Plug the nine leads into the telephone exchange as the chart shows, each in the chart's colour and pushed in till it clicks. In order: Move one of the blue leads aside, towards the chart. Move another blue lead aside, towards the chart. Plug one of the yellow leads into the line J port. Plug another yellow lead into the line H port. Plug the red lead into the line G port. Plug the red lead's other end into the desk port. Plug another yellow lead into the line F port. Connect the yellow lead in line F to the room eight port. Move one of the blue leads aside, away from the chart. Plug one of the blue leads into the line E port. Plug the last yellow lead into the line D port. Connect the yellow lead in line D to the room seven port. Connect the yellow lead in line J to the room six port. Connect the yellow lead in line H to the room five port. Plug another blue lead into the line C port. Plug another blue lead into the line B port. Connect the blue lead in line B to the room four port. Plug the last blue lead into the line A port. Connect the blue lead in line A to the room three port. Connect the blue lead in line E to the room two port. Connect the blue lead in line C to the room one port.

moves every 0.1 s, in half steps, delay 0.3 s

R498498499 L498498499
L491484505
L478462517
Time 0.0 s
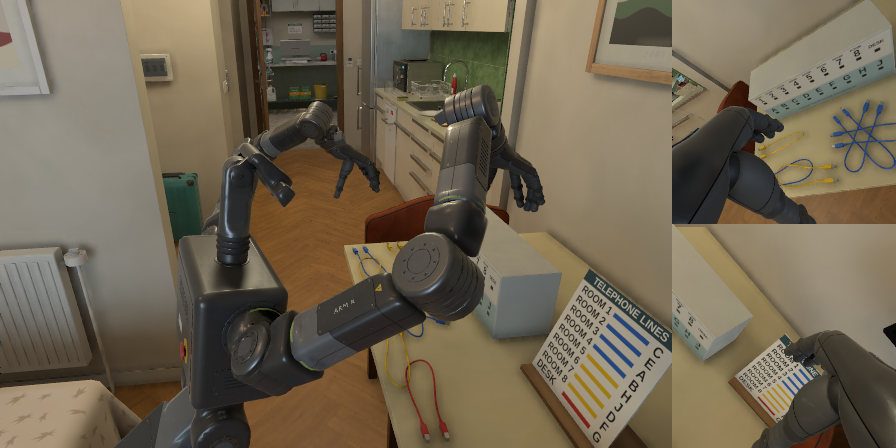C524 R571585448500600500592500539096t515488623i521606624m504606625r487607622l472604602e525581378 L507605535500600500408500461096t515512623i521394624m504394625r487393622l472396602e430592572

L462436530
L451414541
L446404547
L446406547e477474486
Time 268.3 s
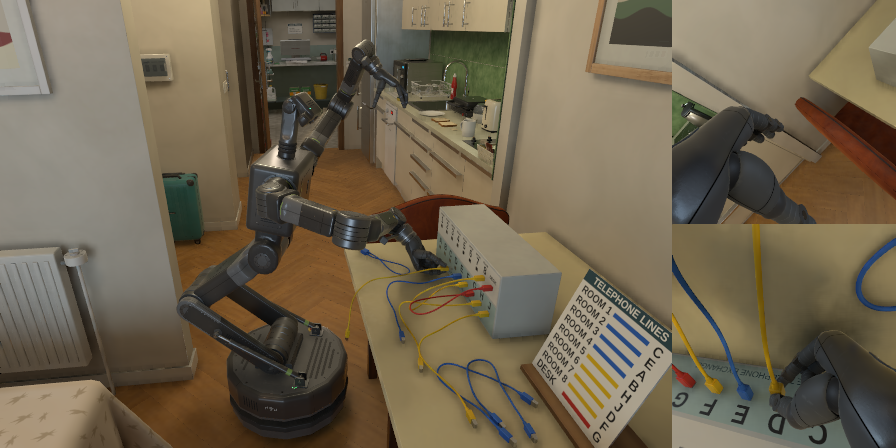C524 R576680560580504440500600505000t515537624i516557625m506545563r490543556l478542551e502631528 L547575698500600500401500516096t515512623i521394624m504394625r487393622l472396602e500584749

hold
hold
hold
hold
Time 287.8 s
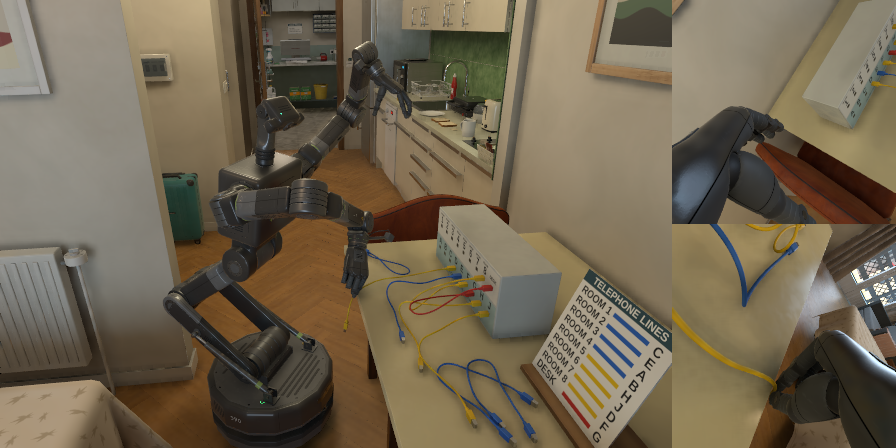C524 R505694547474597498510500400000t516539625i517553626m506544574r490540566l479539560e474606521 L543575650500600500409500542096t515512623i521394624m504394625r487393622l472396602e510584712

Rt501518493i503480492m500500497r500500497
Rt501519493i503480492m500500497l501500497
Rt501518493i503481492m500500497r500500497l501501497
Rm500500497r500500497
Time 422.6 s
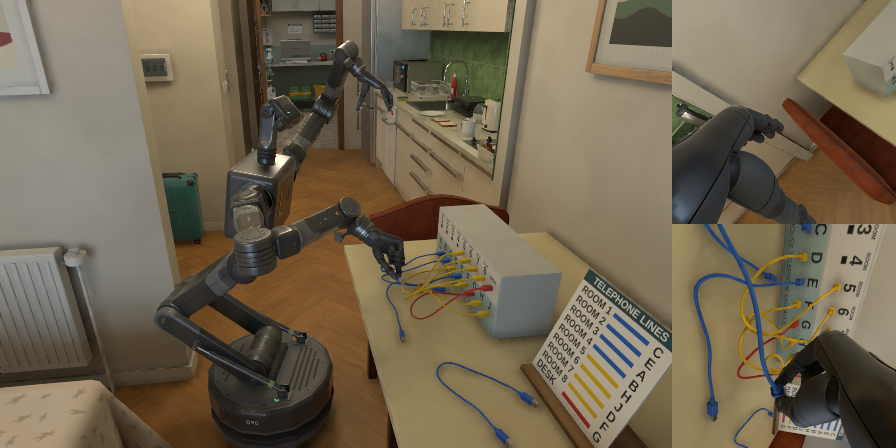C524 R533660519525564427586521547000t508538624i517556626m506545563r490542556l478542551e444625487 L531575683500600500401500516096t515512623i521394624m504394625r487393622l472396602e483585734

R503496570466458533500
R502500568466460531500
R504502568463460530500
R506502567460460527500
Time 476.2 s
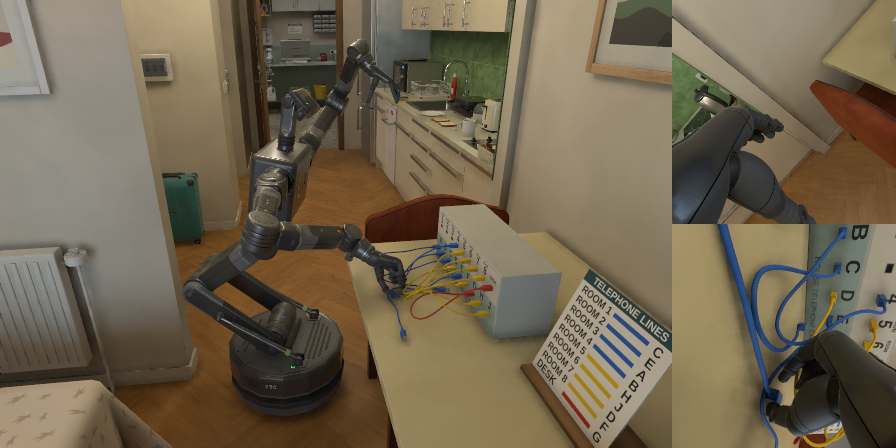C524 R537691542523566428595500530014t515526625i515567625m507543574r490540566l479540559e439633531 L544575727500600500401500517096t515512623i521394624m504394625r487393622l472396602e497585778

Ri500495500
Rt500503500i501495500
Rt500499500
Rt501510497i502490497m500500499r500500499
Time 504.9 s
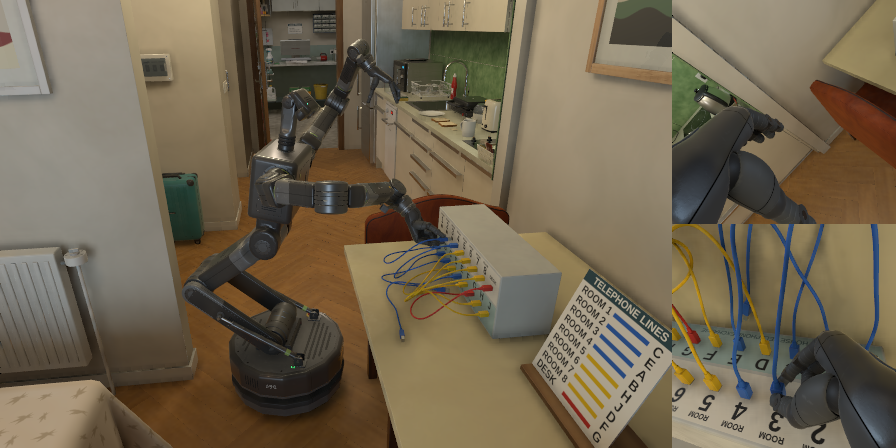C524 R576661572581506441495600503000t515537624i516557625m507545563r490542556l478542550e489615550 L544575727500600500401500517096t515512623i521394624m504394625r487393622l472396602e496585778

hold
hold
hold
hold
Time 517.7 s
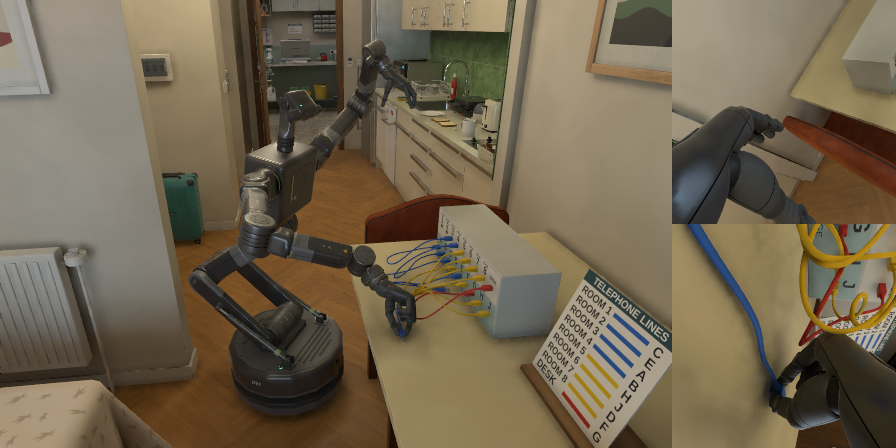C524 R535691494498566425600499497000t515536624i516557625m506544572r490540564l478539557e437634533 L555575698500600500409500541096t515512623i521394624m504394625r487393622l472396602e522585759

Rm500500497r500500497l500500498
hold
R498482504t504528487i505473487m500500497r500501497l500501498
R498456508
R501424513499496503500t504529487i505472486m500500497l500501498e492468498
R504398521500492507500i505472486m500500497r499501498e490454499
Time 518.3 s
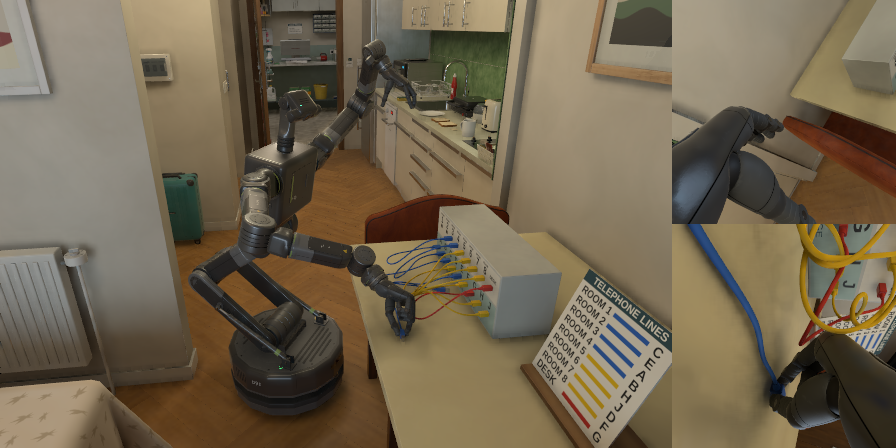C524 R535691494498566425600499497000t515536624i516557625m506544567r490540559l479540554e437634533 L555575698500600500409500541096t515512623i521394624m504394625r487393622l472396602e522585759

R502384529499484517500t504528487m500501498l500501499e494446501
R501386539498472527500r500501499l500501499
R500402557497462533500
R499428574495458536500
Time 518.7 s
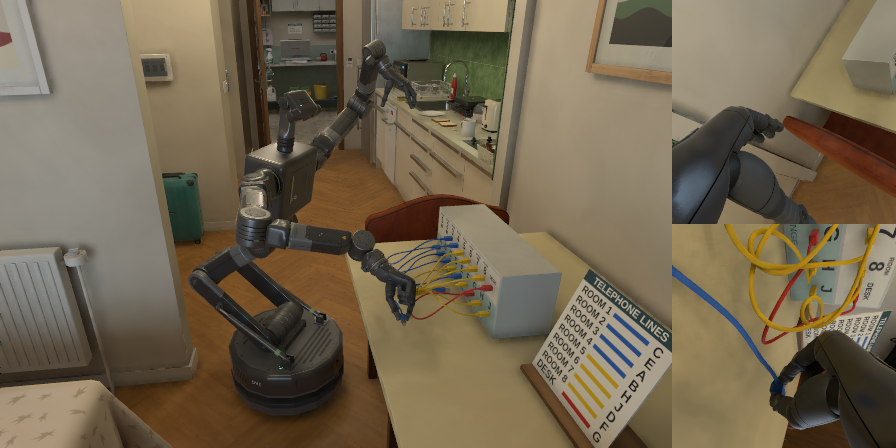C524 R535677497499566425600501500000t515537624i517557626m506544564r490541557l478541552e435628532 L555575698500600500409500541096t515512623i521394624m504394625r487393622l472396602e522585759

R498456584491458539500
R500478590488458538500
R497492589485458536500e526472507
R496498588482458535500
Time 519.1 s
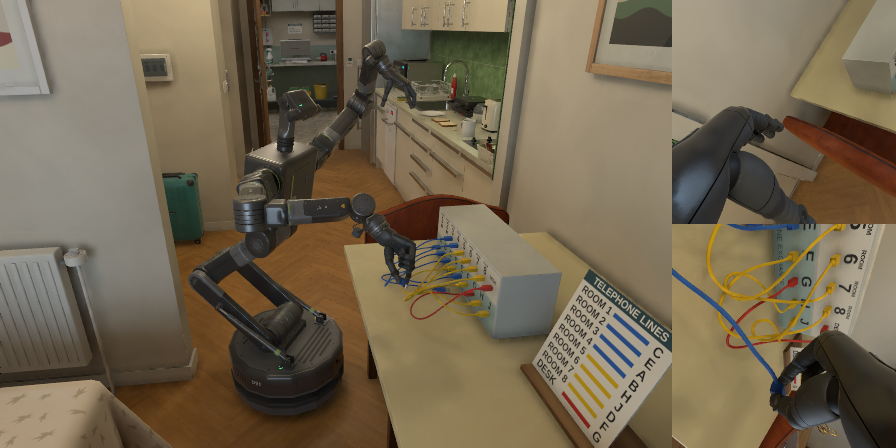C524 R535657508503564423594524524000t515537624i516557625m506545563r490542556l478542551e435618533 L555575698500600500409500541096t515512623i521394624m504394625r487393622l472396602e522585760

R496498583481460533500
R494500581479460530500
R494500581476458529500
R495500579473458529500
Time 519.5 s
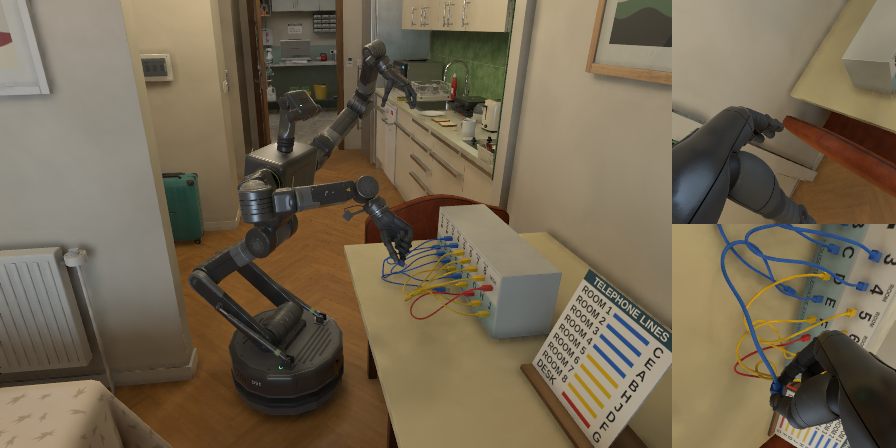C524 R536654527512557419572551547000t515537624i516557625m506545563r490542556l478542551e440613535 L555576698500600500409500541096t515512623i521394624m504394625r487393622l472396602e522585759

R495500579471460525500e538474519
R496502580469460522500e539474520
R494502581468460520500e540474522
R494502581467458519500e542474526
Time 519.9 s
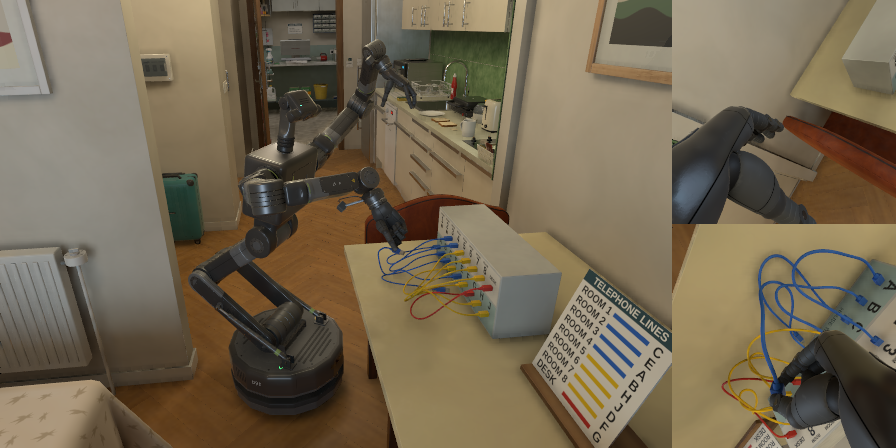C524 R535654544527546415542574553000t515537624i516557625m506545563r490542556l478542551e447609538 L555575698500600500409500541096t515512623i521394624m504394625r487393622l472396602e522585759

R495500586465458515500e549472533
R493502587465460512500e555478539
R510504584463460509500e561478544
R537504571464458506500
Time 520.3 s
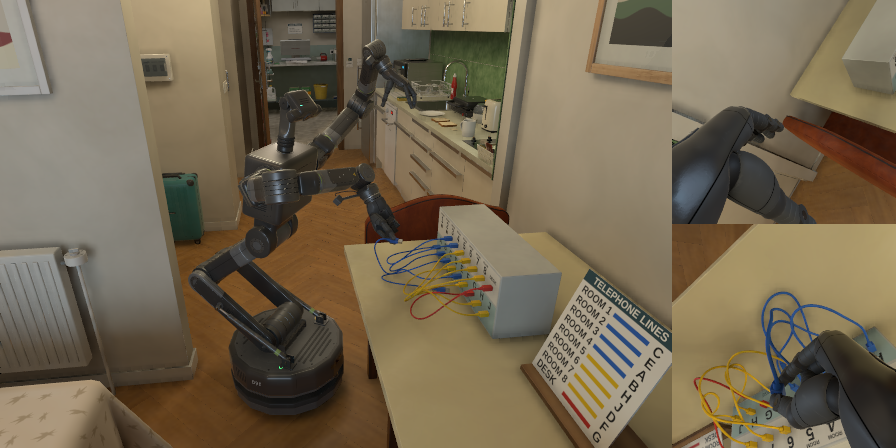C524 R536654562547531417514590541000t515537624i516557625m506545563r490542556l478542551e455603543 L555575698500600500409500541096t515512623i521394624m504394625r487393622l472396602e522585759

R569508549467462504500
R597512522469466500500
R610516506477474500500
R609522505
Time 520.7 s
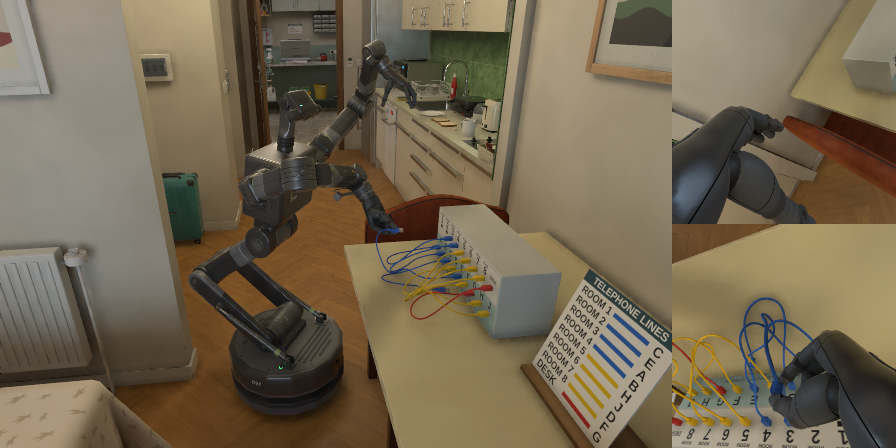C524 R542654581572512432497599514000t515537624i516557625m506545563r490542556l478542551e472599555 L555575698500600500409500541096t515512623i521394624m504394625r487393622l472396602e522585759

R593520505e549524540
R567514505e534516531
R536506501
R512502500t505528488r499501500
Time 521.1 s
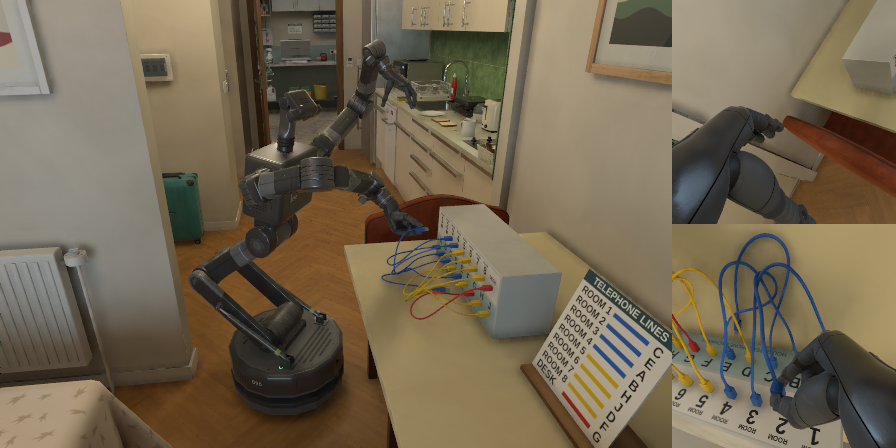C524 R563658584581504442495600500000t515537624i516557625m506545563r490542556l478542551e481603561 L555575698500600500409500541096t515512623i521394624m504394625r487393622l472396602e522585759

hold
hold
hold
R499496498499498498500
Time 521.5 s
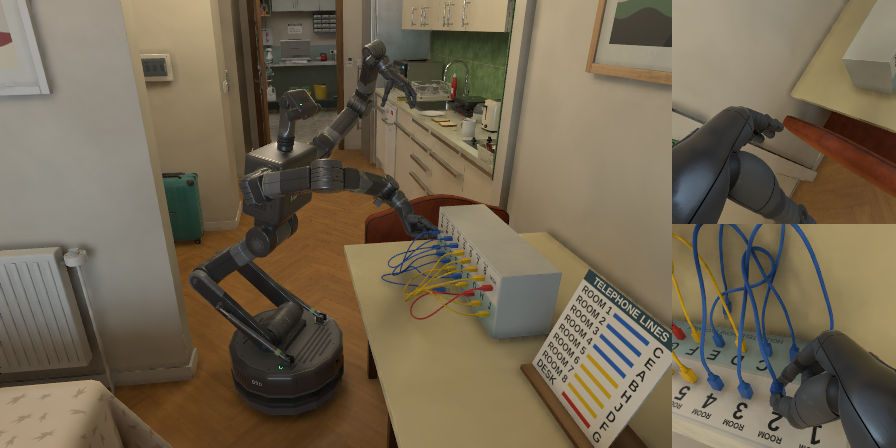C524 R572660585581504442495600500000t515537624i516557625m506545563r490542556l478542551e486605566 L555575699500600500409500541096t515512623i521394624m504394625r487393622l472396602e522585760

hold
R501498497504502500500
R504500495510504501500
R510500496
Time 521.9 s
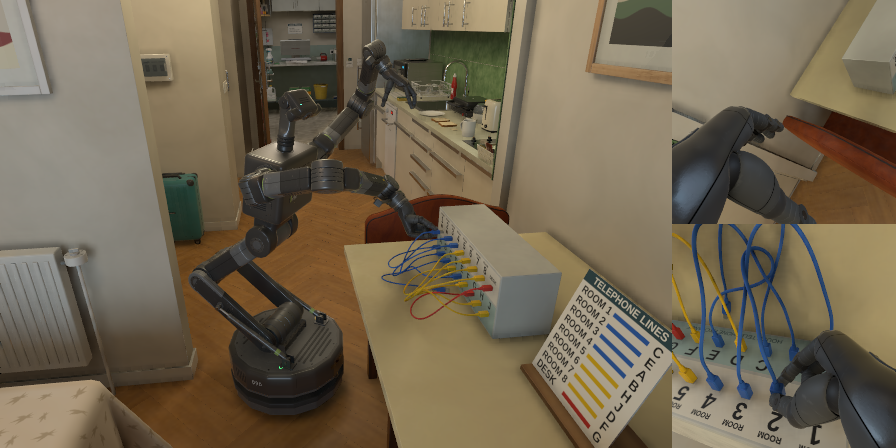C524 R573660585582503442496600500000t515537624i516557625m506545563r490543556l478542551e486605566 L555576698500600500409500541096t515512623i521394624m504394625r487393622l472396602e522585760

R509500499
R507498500
R507496500
R507498500
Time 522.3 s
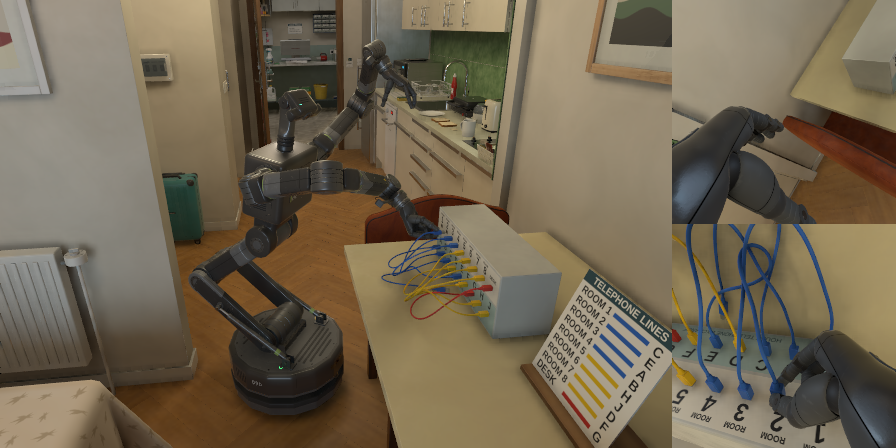C524 R574660584581506441496600504000t515537624i516557625m506545563r490543556l478542551e486606566 L555575698500600500409500541096t515512623i521394624m504394625r487393622l472396602e522585760

R504498500
hold
hold
hold
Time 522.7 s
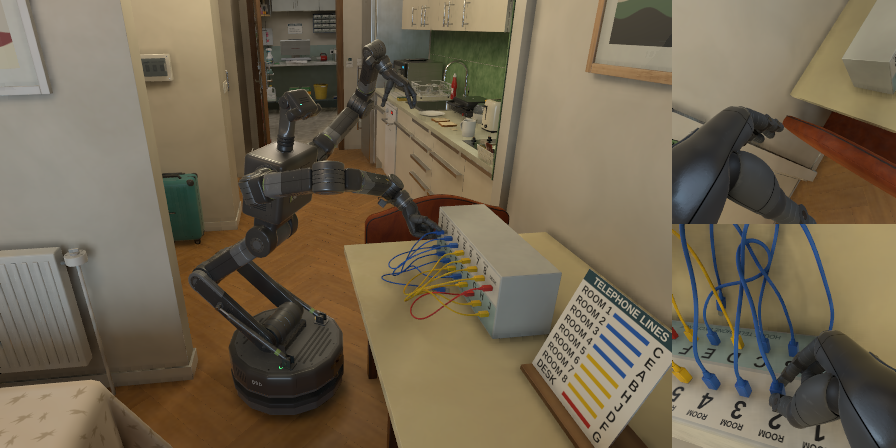C524 R576661585581506441496600504000t516537624i516557625m506545563r490543556l478542551e487606567 L555575699500600500409500541096t515512623i521394624m504394625r487393622l472396602e522585760

R502496499
R503496498
R504496500
R504498500
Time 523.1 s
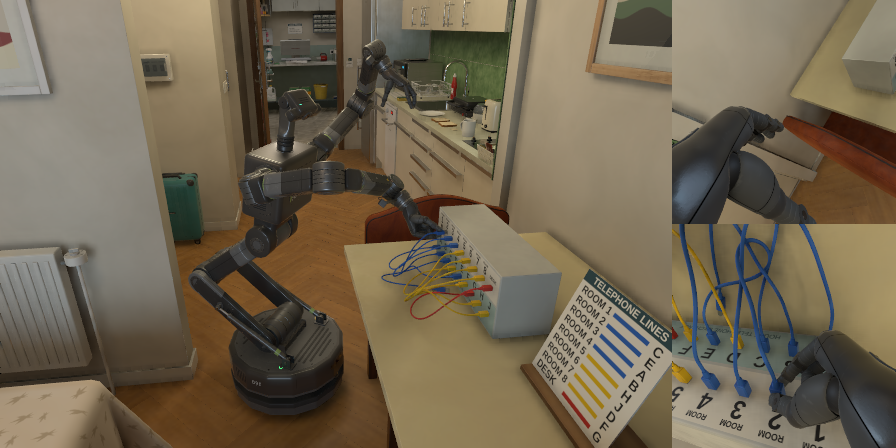C524 R576661585581506441496600504000t516537624i516557625m506545563r490543556l478542551e487607567 L555575698500600500409500541096t515512623i521394624m504394625r487393622l472396602e522585760

hold
hold
hold
R507494500499500503500t504532484i507467482
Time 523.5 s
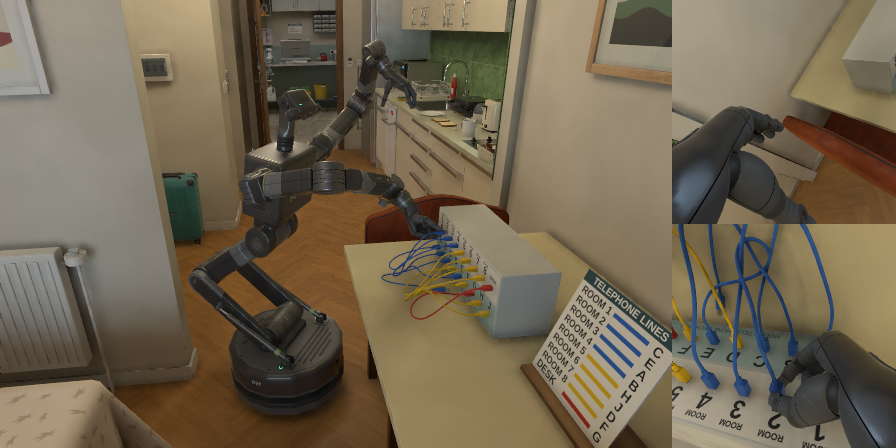C524 R577661585581506441496600504000t517537624i516557625m506545563r490543556l478542551e487607567 L555575698500600500409500541096t515512623i521394624m504394625r487393622l472396602e522585760

R511494503499502506500t504537480i508463478
R514492503499502506500t504538479i508462477
R513492501499500506500i508462476
R515494502500500504500
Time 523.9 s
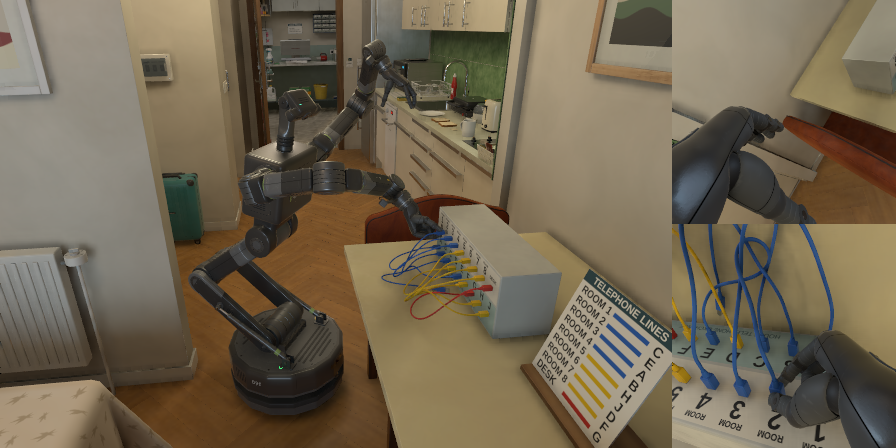C524 R577661585580507441495600504000t517537624i516557625m506545563r490543556l478542551e488607568 L555575698500600500409500541096t515512623i521394624m504394625r487393622l472396602e522585760

R518494503500498504500
R520494502500498504500
R522494501499498503500
hold
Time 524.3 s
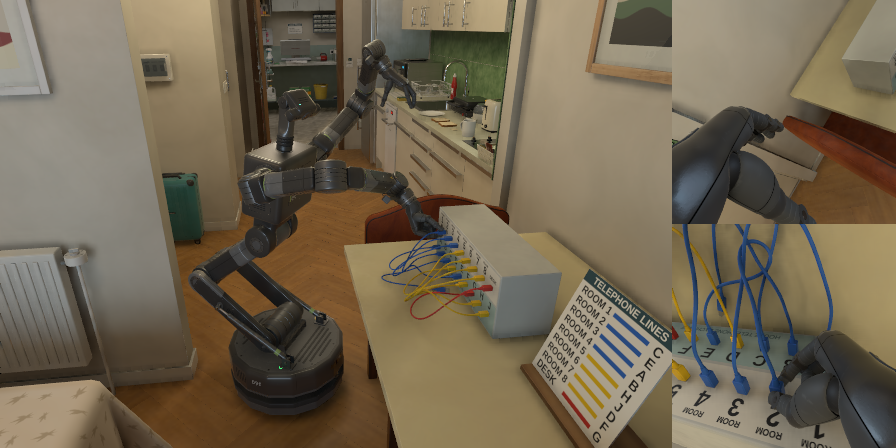C524 R578660585579510439490599503000t518538624i516558626m506545563r490543556l478542551e489607570 L555575698500600500409500541096t515512623i521394624m504394625r487393622l472396602e522585760

hold
hold
hold
R502496499t501533482i507463479
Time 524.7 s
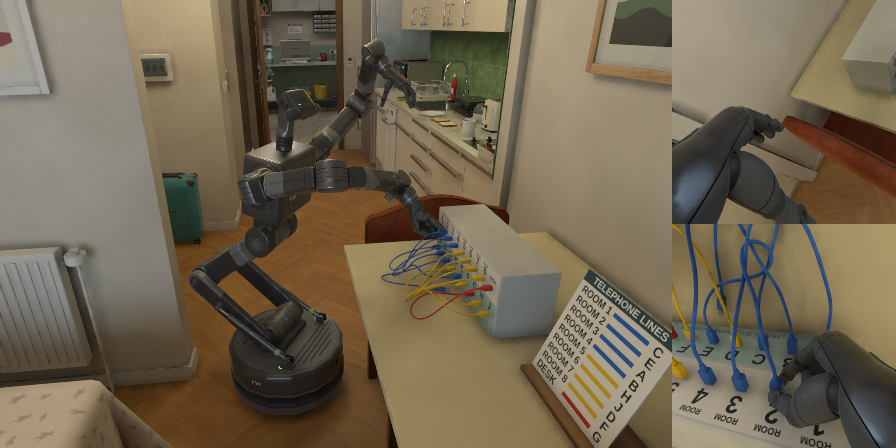C524 R579660586579512440487599503000t519539623i517559626m506545563r490543556l478542551e490607572 L555575698500600500409500541096t515512623i521394624m504394625r487393622l472396602e522585760

R493496497t500524489i504472487
R492496498t500509497i501490497
Rt501500500i500501500
Rt501499500i500501500
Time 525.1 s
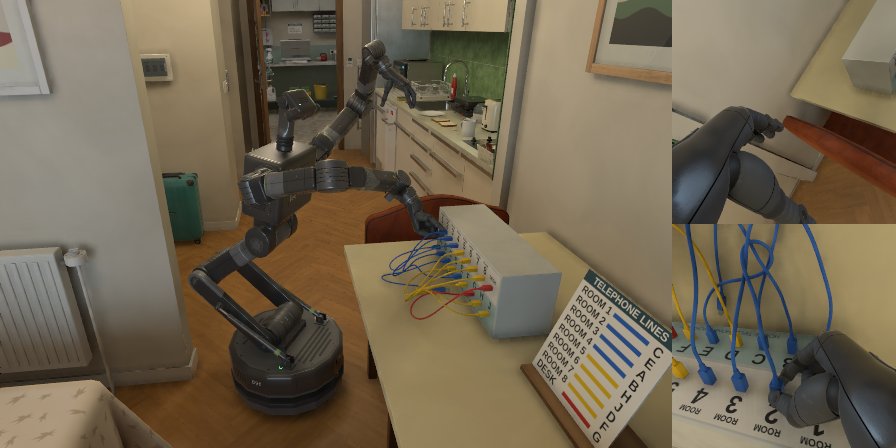C524 R579660586579512440487599503000t518539623i516559626m506545563r490543556l478542551e490607571 L555575698500600500409500541096t515512623i521394624m504394625r487393622l472396602e522585760

Rt501499499i500501499
Rt501498499i500501499
Rt500494500i500504499m500500502r500499501l500499501
Rt498491501i499507500m500501504r500498504
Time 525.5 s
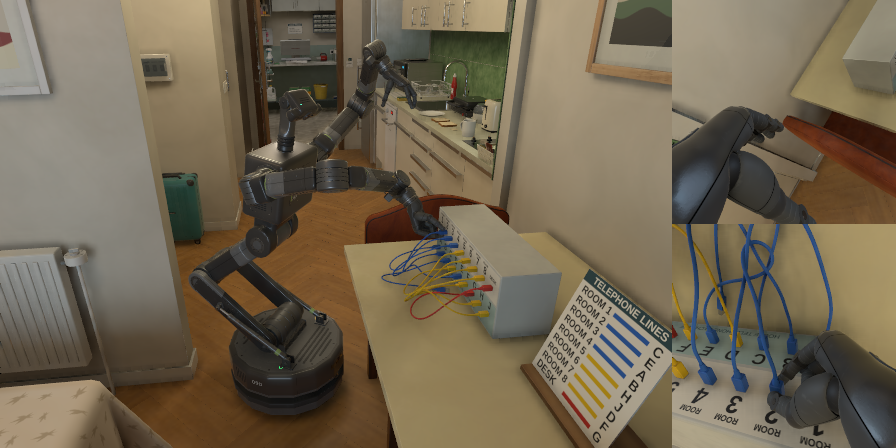C524 R579660586579512440487599503002t519537624i516562626m506545563r490543556l478542551e489606570 L555575699500600500409500541096t515512623i521394624m504394625r487393622l472396602e522585760

Rt497493501i499505500m500499505r500499503l501498505
Rt497495501i499502500m500498507r500499507l501499503
Rl501499506
Ri500499500m500500505r500499505
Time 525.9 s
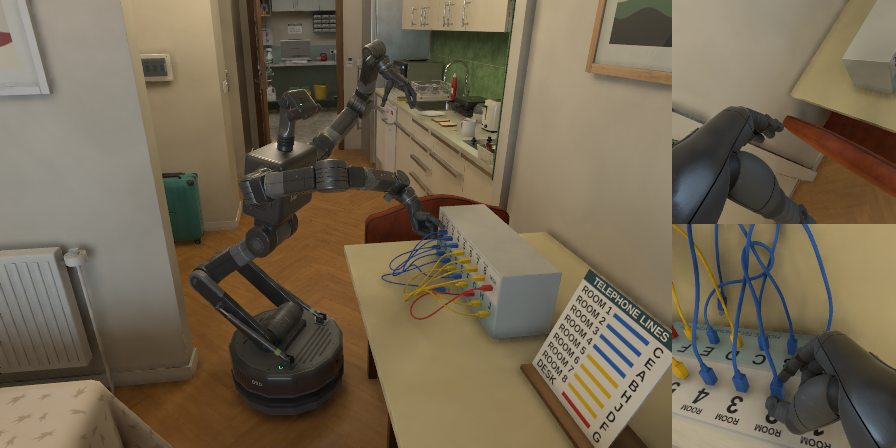C524 R579660586579512440487599503011t518530624i516567625m506546566r490541558l478541552e489606570 L555575699500600500409500541096t515512623i521394624m504394625r487393622l472396602e522585760

R496498500m500500502r500500502l500499504
R484496508m500500502r500500502
R470492516
R446486522500498500500
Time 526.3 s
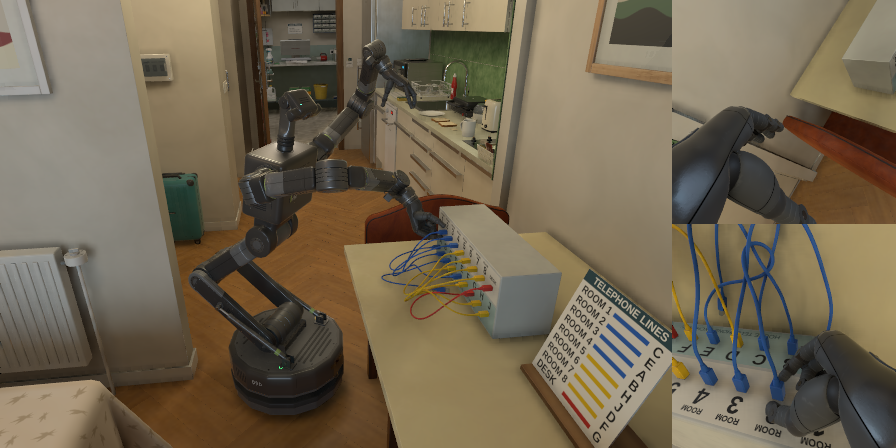C524 R578660586579512440487599503014t516527625i515568625m507544573r490540565l479539559e489606570 L555575698500600500409500541096t515512623i521394624m504394625r487393622l472396602e522585760

R422482523500494500500e469468477 Le499500498
R408476508500490500500
R402474495500486500500
R400472487500486500500
